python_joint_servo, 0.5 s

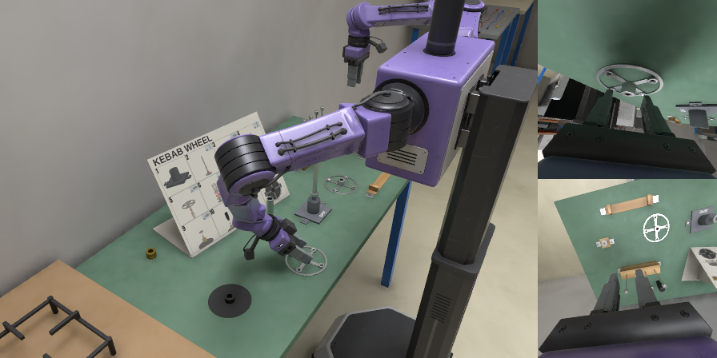R joints 166 81 20 129 -45 -107 76, 381 -329 326, 0 0 -100, 0 100 0, 30. L joints 87 59 36 107 -33 -55 -111, 248 220 39, -49 -51 -71, 72 -70 0, 50. Torso joints 812. Base. Camera -180 1020 865, 47 -69 -55, -83 -56 0
right.servo_j([2.903, 1.406, 0.342, 2.255, -0.790, -1.873, 1.328])
right.gripper.move(0.030)
left.servo_j([1.525, 1.037, 0.635, 1.876, -0.584, -0.955, -1.937])
left.gripper.move(0.050)
torso.move(0.812)
base.move(0.000, 0.000, 0.000)

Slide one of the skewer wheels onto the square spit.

left.servo_j([1.471, 0.994, 0.644, 1.851, -0.595, -0.898, -1.957])
